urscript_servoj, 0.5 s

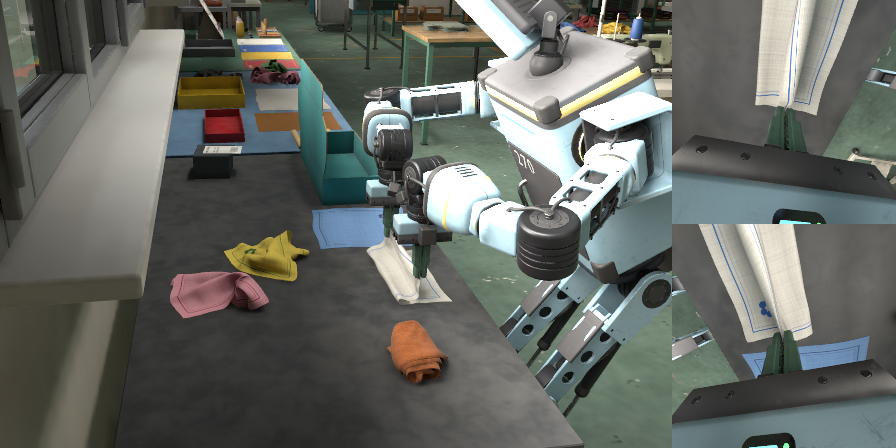R joints 109 20 -90 106 81 -89 -4, 438 -30 66, 1 1 -100, 100 -1 1, 3. L joints 100 44 -79 119 79 -95 -17, 429 178 67, -1 0 -100, -100 1 1, 2. Torso joints 396. Base. Camera 837 1381 710, -17 -90 -40, -98 18 2
servoj([1.9029, 0.3451, -1.5623, 1.8476, 1.4156, -1.5583, -0.0613]) # right
rq_move(249) # right
servoj([1.7498, 0.7719, -1.3788, 2.0827, 1.3790, -1.6611, -0.3021]) # left
rq_move(249) # left
set_torso([0.396])
set_base([0.000, 0.000, 0.0000])

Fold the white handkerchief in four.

servoj([1.9338, 0.3170, -1.5348, 1.6783, 1.4507, -1.5698, -0.2056]) # right
rq_move(248) # right
servoj([1.7921, 0.7052, -1.3536, 1.8929, 1.4016, -1.6818, -0.4266]) # left
set_base([0.000, 0.000, 0.0001])
